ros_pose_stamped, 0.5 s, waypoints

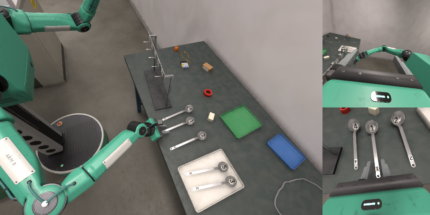R 705 -436 22, 77 1 -64, 1 -100 0, 28. L 574 72 500, -20 -98 -7, -97 20 11, 110. Base. Camera 500 -713 773, 27 47 -84, 92 -38 8
right_pose: {position: {x: 0.7051, y: -0.4361, z: 0.0218}, orientation: {x: -0.906, y: -0.004, z: -0.424, w: 0.003}}
right_gripper: {position: 0.0280}
left_pose: {position: {x: 0.5741, y: 0.0717, z: 0.4996}, orientation: {x: 0.492, y: -0.541, z: 0.399, w: 0.552}}
left_gripper: {position: 0.1100}
base: {forward: 0.0000, left: 0.0000, turn_left: 0.000}

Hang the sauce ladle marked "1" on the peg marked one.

right_pose: {position: {x: 0.7054, y: -0.4355, z: 0.0132}, orientation: {x: -0.905, y: -0.005, z: -0.425, w: 0.002}}
left_pose: {position: {x: 0.5734, y: 0.0719, z: 0.5000}, orientation: {x: 0.492, y: -0.541, z: 0.400, w: 0.552}}
